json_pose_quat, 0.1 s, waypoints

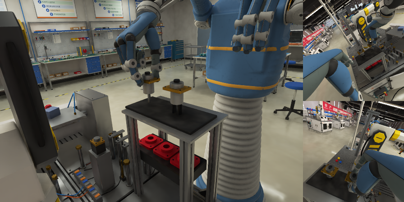R 934 66 1358, 2 28 -96, 100 -1 2, 23, tips 27 42 198, 28 111 200, 11 69 113, -18 65 100. L 688 293 1449, 0 0 -100, -100 0 0, 154, tips 27 17 196, 37 -167 198, 7 -168 200, -22 -169 194. Camera 1330 514 1498, -63 -69 -35, -72 69 -6
{"right": {"position": [0.934, 0.066, 1.358], "rotation": [0.092, -0.701, -0.699, -0.106], "gripper": 0.023, "thumb": [0.027, 0.042, 0.198], "index": [0.028, 0.111, 0.200], "middle": [0.011, 0.069, 0.113], "ring": [-0.018, 0.065, 0.100]}, "left": {"position": [0.688, 0.293, 1.449], "rotation": [0.002, 0.707, -0.707, 0.000], "gripper": 0.154, "thumb": [0.027, 0.017, 0.196], "index": [0.037, -0.167, 0.198], "middle": [0.007, -0.168, 0.200], "ring": [-0.022, -0.169, 0.194]}}

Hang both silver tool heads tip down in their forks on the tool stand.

{"right": {"position": [0.925, -0.004, 1.399], "gripper": 0.008, "thumb": [0.029, 0.063, 0.192], "index": [0.031, 0.090, 0.195], "middle": [0.011, 0.069, 0.105], "ring": [-0.018, 0.066, 0.094]}, "left": {"position": [0.687, 0.293, 1.450], "rotation": [0.001, 0.707, -0.707, 0.000]}}
